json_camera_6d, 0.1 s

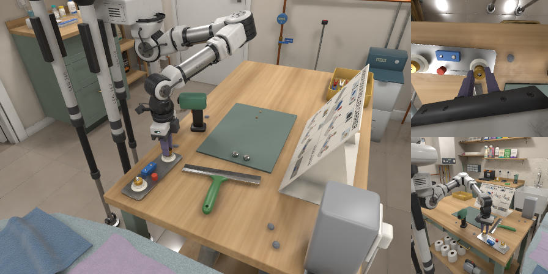R -125 40 941, 3 81 58, 22 -57 79, 25. Base. Camera 628, -3 -81 -58
{"arm": {"position": [-0.125, 0.040, 0.941], "rotation": [-0.975, -0.100, 0.197, 0.218, -0.573, 0.790], "gripper": 0.025}, "base": [0.000, 0.000, 0.000]}

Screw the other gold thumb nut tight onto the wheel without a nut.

{"arm": {"position": [-0.124, 0.044, 0.944], "rotation": [-0.975, -0.099, 0.197, 0.218, -0.572, 0.790], "gripper": 0.000}, "base": [0.000, 0.000, 0.000]}
